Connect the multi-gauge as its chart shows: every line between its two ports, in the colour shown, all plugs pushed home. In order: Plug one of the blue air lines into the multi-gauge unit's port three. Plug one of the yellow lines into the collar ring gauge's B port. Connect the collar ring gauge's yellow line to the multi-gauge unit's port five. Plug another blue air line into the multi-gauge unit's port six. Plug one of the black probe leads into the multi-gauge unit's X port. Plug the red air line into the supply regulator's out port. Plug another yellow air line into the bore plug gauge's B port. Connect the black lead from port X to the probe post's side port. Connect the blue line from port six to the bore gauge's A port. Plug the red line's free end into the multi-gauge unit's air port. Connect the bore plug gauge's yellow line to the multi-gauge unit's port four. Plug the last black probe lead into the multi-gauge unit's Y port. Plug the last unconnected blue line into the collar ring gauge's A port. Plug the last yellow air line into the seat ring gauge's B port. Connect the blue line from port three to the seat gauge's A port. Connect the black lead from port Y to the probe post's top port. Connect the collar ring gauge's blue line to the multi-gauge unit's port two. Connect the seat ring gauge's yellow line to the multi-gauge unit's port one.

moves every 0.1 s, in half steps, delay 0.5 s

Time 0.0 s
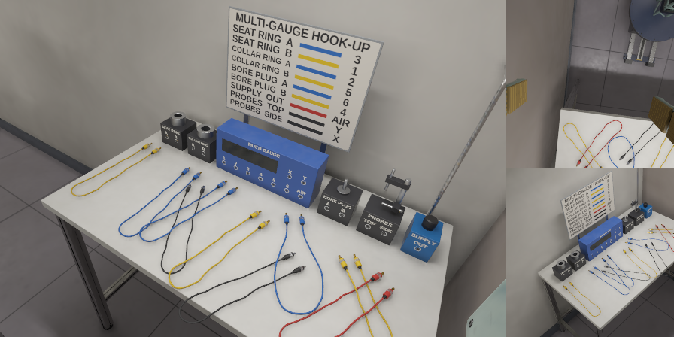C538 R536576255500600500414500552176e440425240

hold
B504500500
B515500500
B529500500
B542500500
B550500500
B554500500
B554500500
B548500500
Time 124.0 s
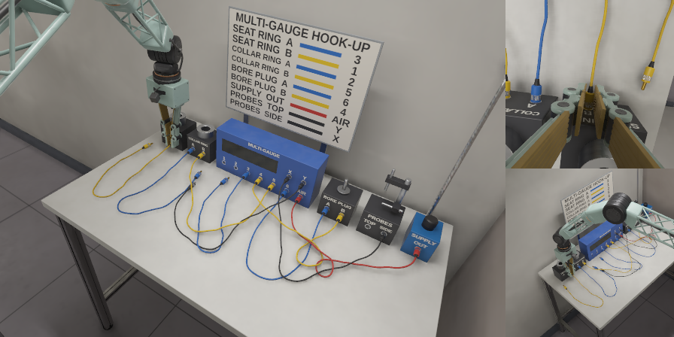C538 R438672509499600499415500552013e422518416

R500500500500500500509
hold
hold
R500492500500502500500
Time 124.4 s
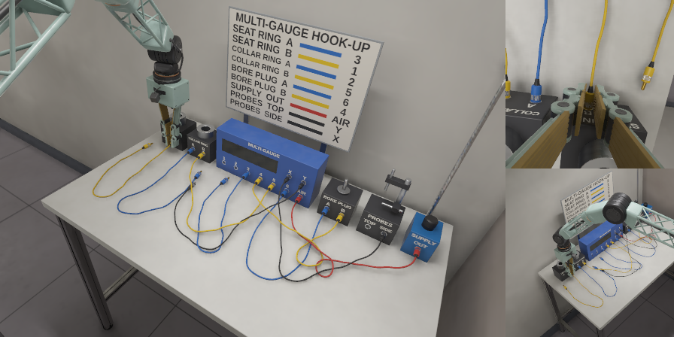C538 R438672509499600499415500552013e422518416

R500476498502504498500
R507462489502506498504
R527458471500508500500
R553468456498508500500
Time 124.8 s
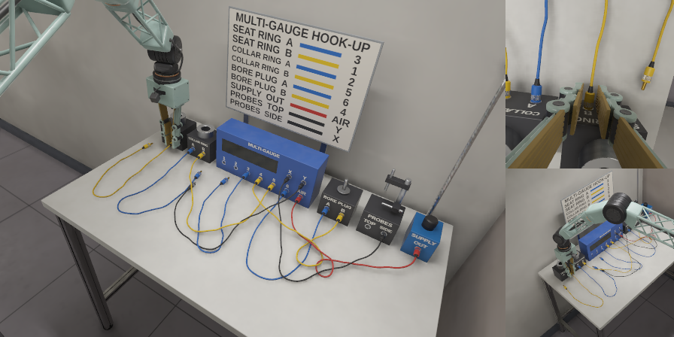C538 R438672509499600499415500552022e422518416

R572484446
R581496445
R583500443498502502500
R583498443
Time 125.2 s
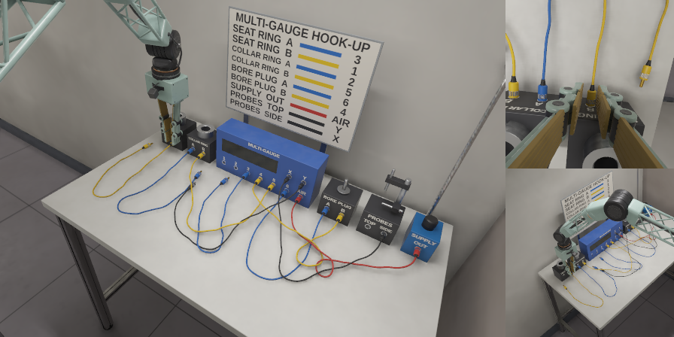C538 R439666508500600500417500555026e422513414

R583500443
R583500445
R583498445
R581500445
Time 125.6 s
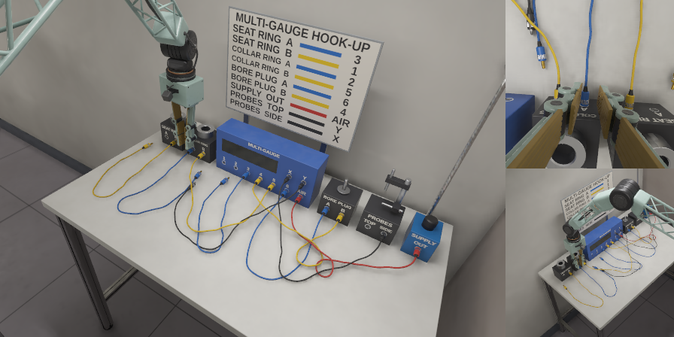C538 R455663496500600501418500557026e430504408

R578502446498502498500
R568500453
R550498465
R530500479
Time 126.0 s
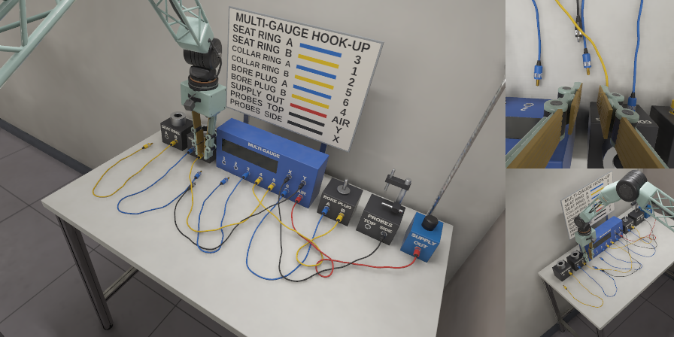C538 R472663484499600501418499558026e443499402

R513500491
hold
hold
hold
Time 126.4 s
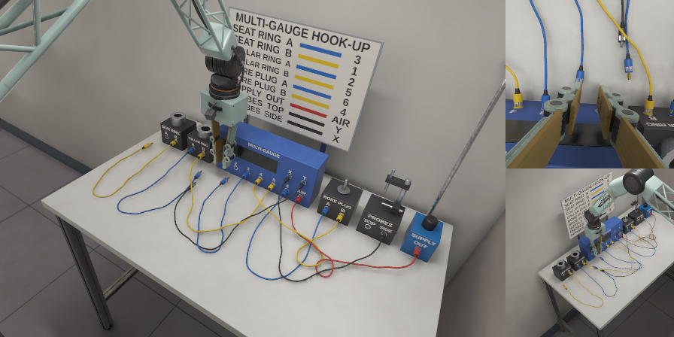C538 R488663472499600501419499559027e454495396

R491514489
R484530478
R482546478
R488552485
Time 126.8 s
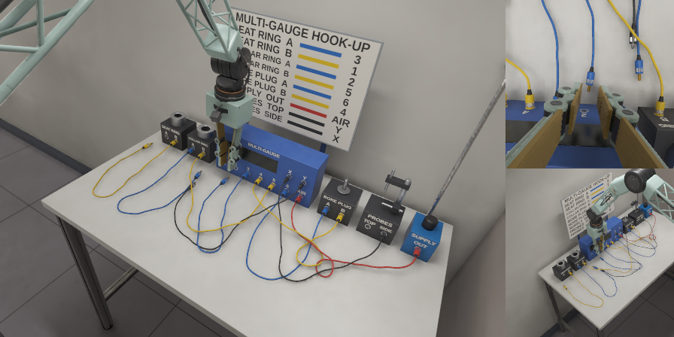C538 R491663471500600500419500559027e456495395

R493550493
R498540498
R500528500
R500518500
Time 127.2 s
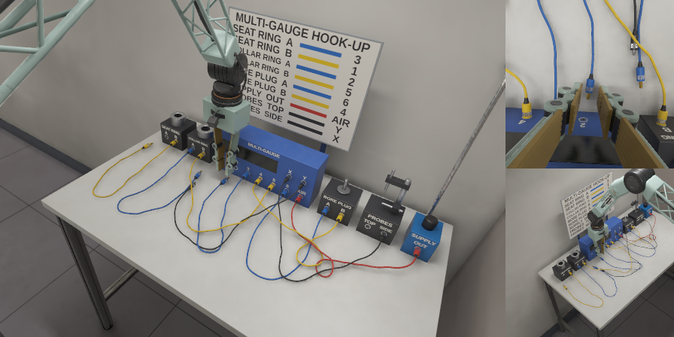C538 R489668468500600500419500559027e456495395

hold
hold
R500500500500500500474
hold
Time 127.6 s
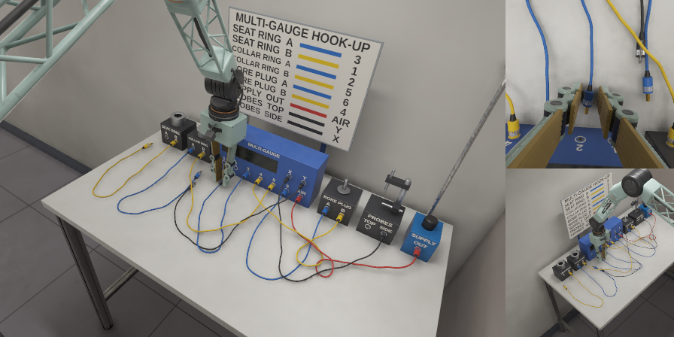C538 R488677466500600500419500559026e456501398

hold
hold
hold
hold
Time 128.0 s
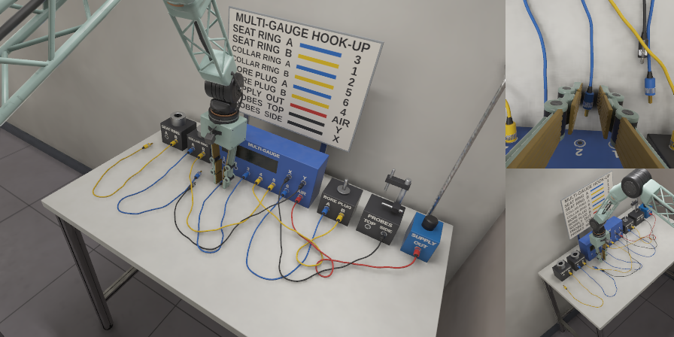C538 R488679466500600500419500559027e457503399

hold
hold
R496478502
R491454505
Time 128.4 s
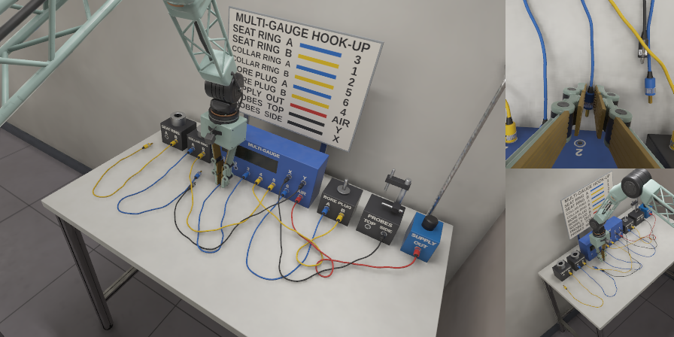C538 R488679466500600500419500559013e457503399

R485424510500498500500
R476412517
R452420529498496502500
R431444543
R415474555
R409492560498498500500
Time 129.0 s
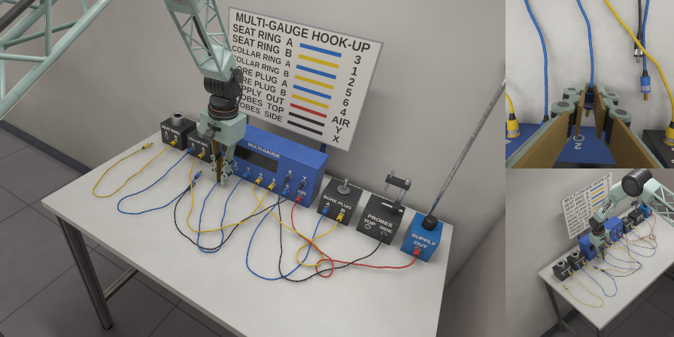C538 R487674467500600500419500559013e455499397

R407502560500496500500
R405502560
R407500560504496502500
R407502560
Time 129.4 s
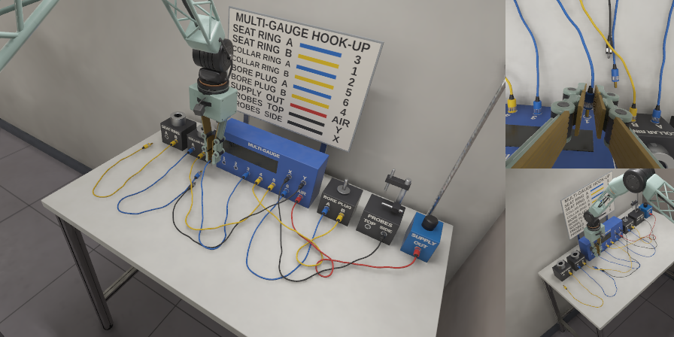C538 R477658473500600501418500557013e447489395

R407502560502498502500
R407500558502498502500
R409502556
R418506553504498502500
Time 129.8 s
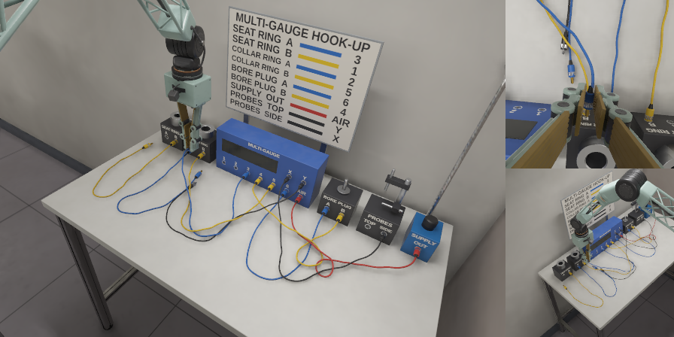C538 R457657486501600499417502555013e433493402

R443520542
R469538529502498500500
R490548517504498502500
R501552510
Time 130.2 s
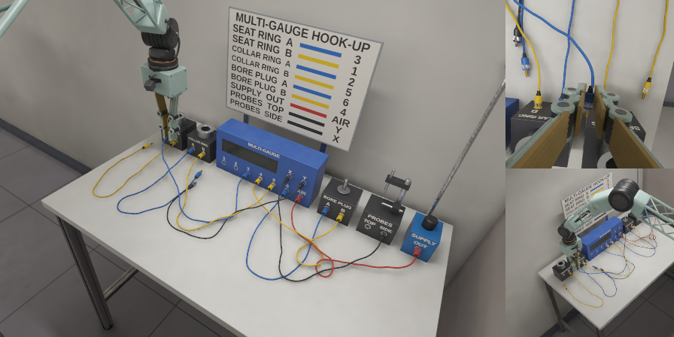C538 R437657499501600498416501554013e420500408

R507546507
R505542507502500500500
R504522504
hold
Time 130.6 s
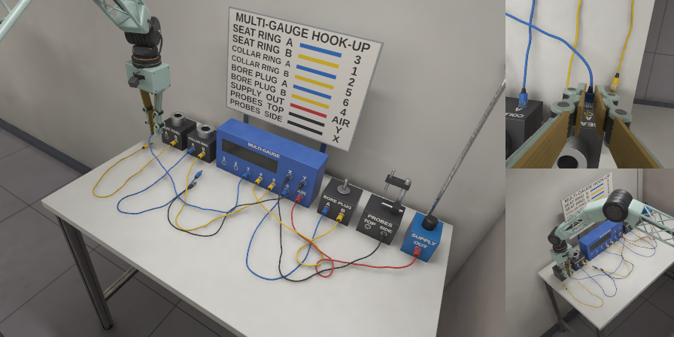C538 R423661509501600498415502553013e412509414

hold
hold
hold
hold
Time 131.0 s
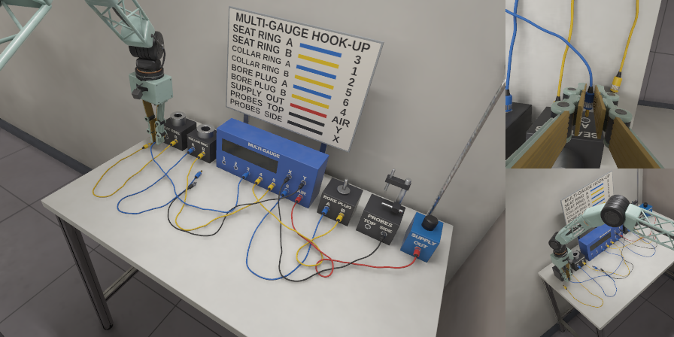C538 R424671511500600499415500552013e413516417

hold
hold
R502502502
R505502507
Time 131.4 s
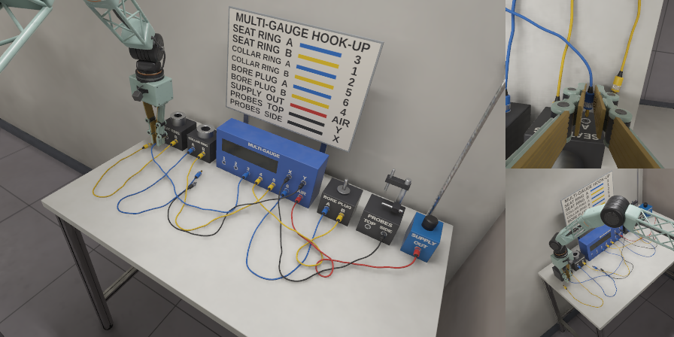C538 R424672511500600500415500552013e413517417

R509500511
R509500513
R508500515
R510500515
R512502519
R512502519
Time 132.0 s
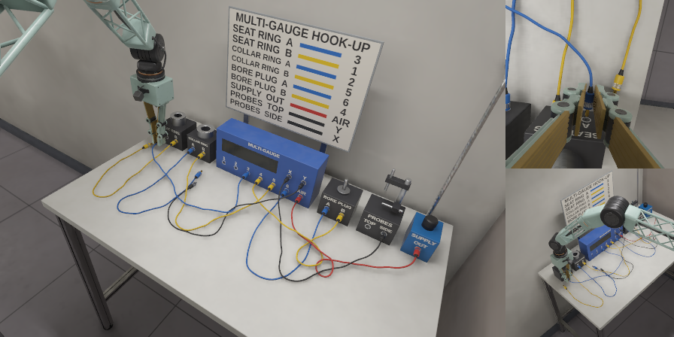C538 R425672512500600500415500552013e414518417

R512502521
R514502522
R507502511
R502502504
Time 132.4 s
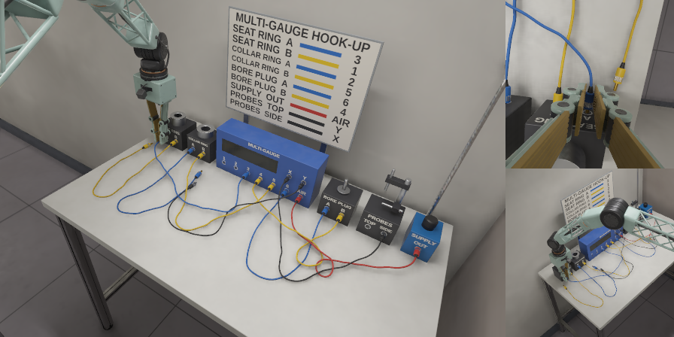C538 R426672514500600499415500552013e415521418

hold
R502500504
R504500504
hold
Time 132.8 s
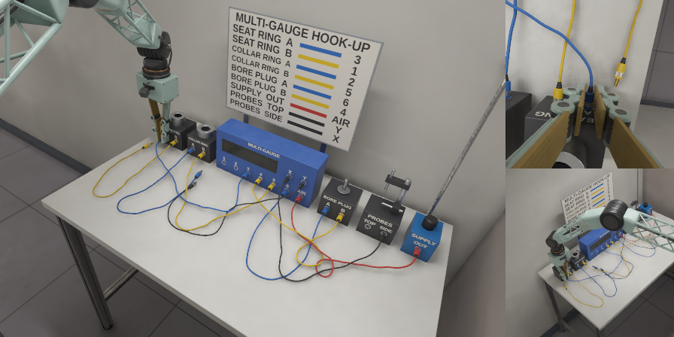C538 R427672516499600498415500552013e416524419

R500500500500500500500
hold
hold
hold
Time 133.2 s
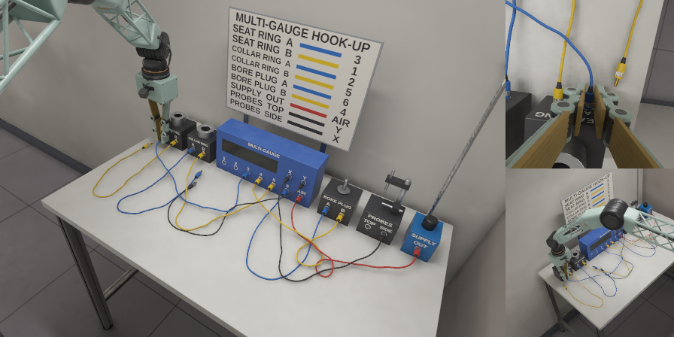C538 R427672516500600499415500552013e415522419

R500500500500500500510
R500500500500500500509
hold
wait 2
R500484498502498500500
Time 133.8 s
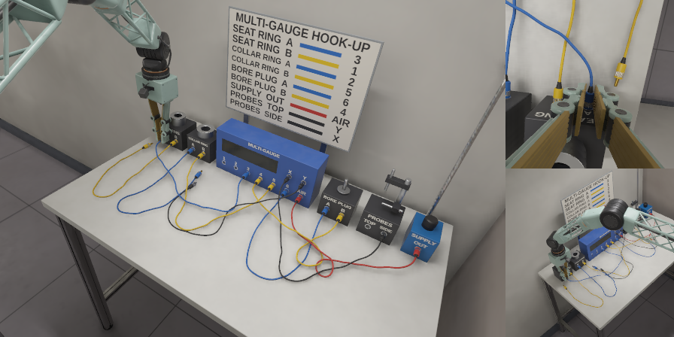C538 R427672516500600499415500552013e415523419

R501462492502496500504
R518454466
R539462440500496500500
R557478418
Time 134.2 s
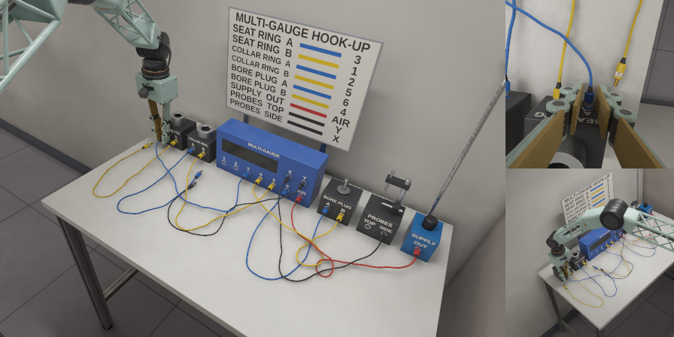C538 R427672516500600499415500552022e415523419

R564490413
R566500411
R566500411
R569498409
